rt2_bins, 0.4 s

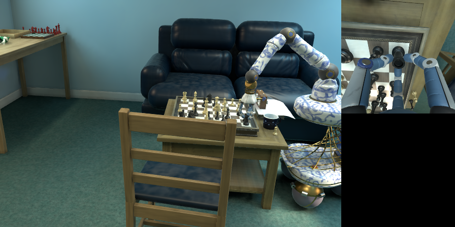R 527 113 107, 0 0 -100, 44 90 0, 25, tips 0 -20 146, 19 11 147, -17 10 147. Base. Camera 833 2009 839, 8 -93 -36, -99 -10 3

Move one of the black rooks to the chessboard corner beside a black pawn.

0 128 128 128 128 128 128 187 128 123 128 132 130 128 123 131 128 128 128 128
